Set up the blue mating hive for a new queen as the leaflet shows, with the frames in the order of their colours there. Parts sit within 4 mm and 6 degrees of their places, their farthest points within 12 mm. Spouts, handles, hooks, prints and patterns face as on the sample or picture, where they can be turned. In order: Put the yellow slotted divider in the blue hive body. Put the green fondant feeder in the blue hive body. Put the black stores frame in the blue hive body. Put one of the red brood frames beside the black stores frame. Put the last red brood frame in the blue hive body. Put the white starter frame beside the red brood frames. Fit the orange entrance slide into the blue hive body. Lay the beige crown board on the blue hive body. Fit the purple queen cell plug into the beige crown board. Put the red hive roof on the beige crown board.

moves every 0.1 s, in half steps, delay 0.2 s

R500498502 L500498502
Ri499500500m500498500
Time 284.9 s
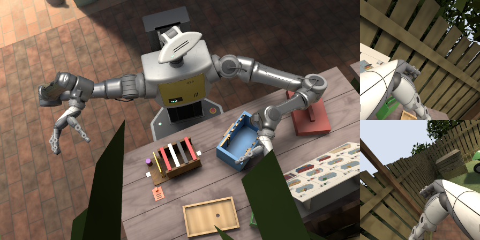C564 R369761354533535412407497464104t509490633i525612635m507613635r489613631e313796433 L534779328426530440441513579104t509510633i525388635m506387635r489387631e616807431

Ri497500500m499479498r500489501
Ri494500500m498453484r499455493
Ri493500499m500441458r499436468
Rm501457453r500445443
Rm502481466r501474448
Rr501494475
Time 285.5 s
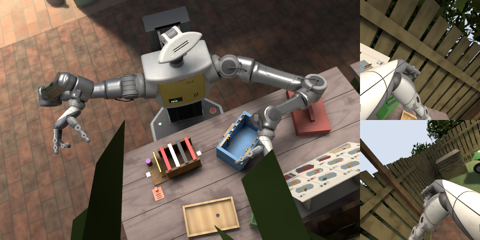C564 R369760354533535412407497464078t509490633i518612634m505556608r488557614e313796433 L534779328426530440441513579104t509510633i525388635m506387635r489387631e616807431

Rm500498493r501499493
Rm500500495r501500497
Rm500500496
Rr500501498
hold
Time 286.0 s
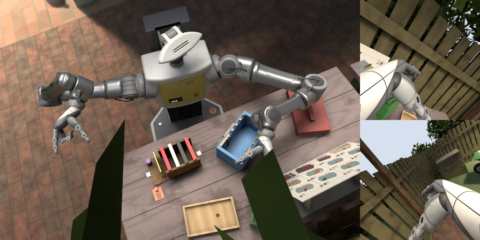C564 R369760354533535412407497464074t509490633i517612634m506547581r489543573e313796433 L534779328426530440441513579104t509510633i525388635m506387635r489387631e616807431

hold
R502490504t500503501i499493502
R502484504t501507501i499490502
R500480502t502510501i500487501
R500482502t502511500i500488500
R500488502t501509500i500490500
Rt502509500i500491500
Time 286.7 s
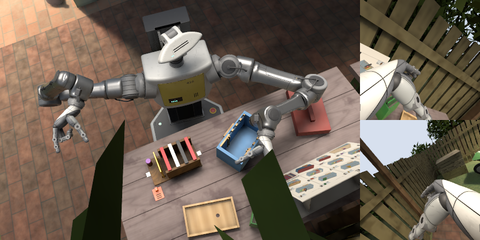C564 R369758354533535412407497464062t510497634i516602636m507547581r489543572e313794432 L534779328426530440441513579104t509510633i525388635m506387635r489387631e616807431

Rt502509500i500490500
R500498504t502510500i500489500
Rt502510500i500489500
Rt502509500i500489500
R502496504t501509500i500489500
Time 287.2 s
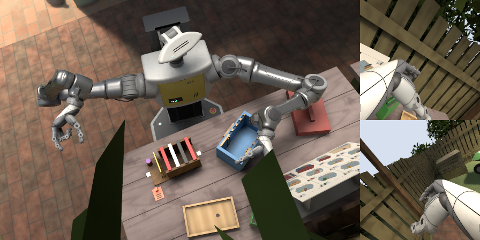C564 R369757354533535412407497464039t512511634i516586636m507547581r489543572e313793432 L534779328426530440441513579104t509510633i525388635m506387635r489387631e616807431

R502496506t501507500i500489500
Rt501508500i500494500
Rt501509500i500495500
R500498502
Rt500509498i501487497m500500499r500500499
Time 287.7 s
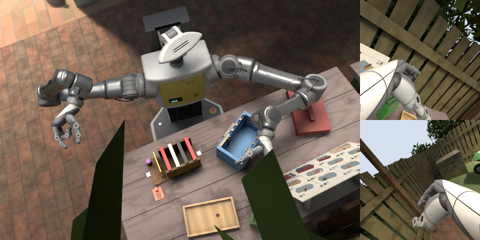C564 R369757355533535412407497464019t514524634i517570636m507547580r489543572e313793432 L534779328426530440441513579104t509510633i525388635m506387635r489387631e616807431

Rt500501500i500499500m500500499
R500496502t501502500i500501500m500501500
R500490502t500505499i500498499m500500499e500492500 L502492504e500494500
R500482502t500502500i499503500m500500501r500500501e500482502 L502482504e500484500
R502474504e500474502 L500472502e498476500
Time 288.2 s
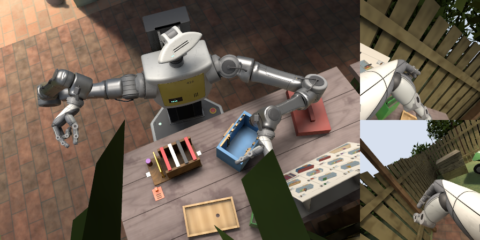C564 R369756355533535412407497464008t515532634i517565635m507547580r489543571e313793432 L534779328426530440441513579104t509510633i525388635m506387635r489387631e616807431

R500466504m500500501e500466500 L500464502e498468498
R500458504e500458500 L500458502e500460498
R500450502e502452498 L500452502e500454498
R502448502e502452494 L500450502e500454498
R502450502e502454496 L502450502e498456498
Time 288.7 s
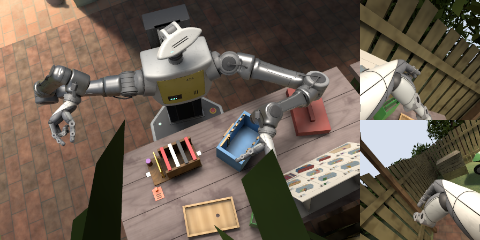C564 R369749355533535412407497464008t516534634i517567635m507547581r489543572e313786432 L534771328426530440441513579104t509510633i525388635m506387635r489387631e616800431

R500462504e500462500 L502460504e500464500
R500460504e500462500 L500460504e500464500
R500462502e500462500 L500462502e500466498
R500460502e500460500 L500460502e500464498
R502456502e500458500 L500458502e498460500
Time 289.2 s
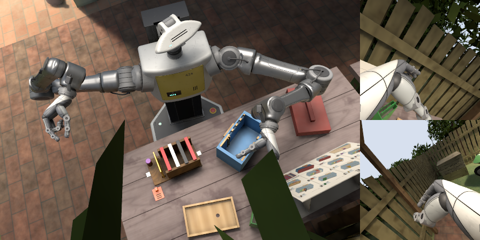C564 R369738355533535412407497464008t516534634i517567635m507547581r489543572e314775431 L534760328426530440441513579104t509510633i525388635m506387635r489387631e616789430

R502458504e500460500 L500460504e498462500
R500462504e500462500 L502462504e500464500
R500458504e500458500 L502456502e500460498
R500456502e500456500 L500456502e500458498
R502456502e500456498 L500458502e500460498
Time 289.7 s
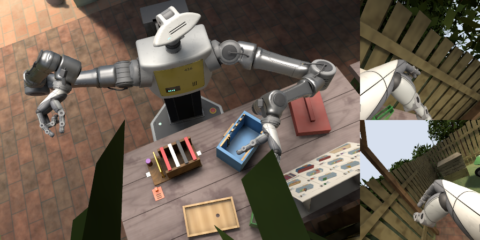C564 R369728355533535412407497464008t516534634i517567635m507547581r489543572e314765431 L534750328426530440441513579104t509510633i525388635m506387635r489387631e616779430

R500458502e500458498 L500458504e500460500
R500454504e500456500 L500454502e500456498
R500458504e500458502 L500458502e500460500
R502460504e500460500 L502460504e500464500
R502464502e500464500 L502464504e498468500
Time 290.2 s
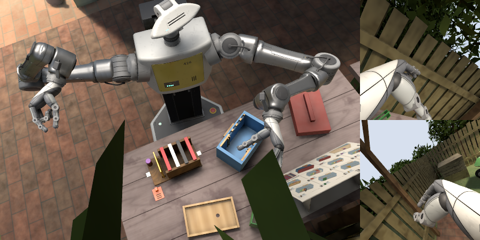C564 R369717355533535412407497464008t516534634i517567635m507547581r489543572e314754431 L534739328426530440441513579104t509510633i525388635m506387635r489387631e616768430

R500460502e500460498 L500460502e500462498
R500454504e500456500 L500454502e500456498
R500458504e500458500 L500458504e500460498
R500460504e500460500 L500460504e500464500
R502456502e500458500 L500458502e498462500
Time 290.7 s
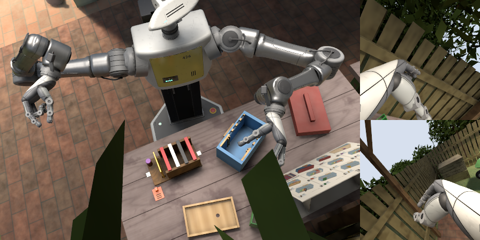C564 R369706355533535412407497464008t516534634i517567635m507547581r489543572e314744431 L534729328426530440441513579104t509510633i525388635m506387635r489387631e616757430

R502458502e500458500 L502458502e500462498
R500464504e500464498 L502464502e500466500
R500458504e500460498 L500458504e500460500
R500456504e500456500 L500456504e500458498
R500456504e500456500 L500456504e500460498
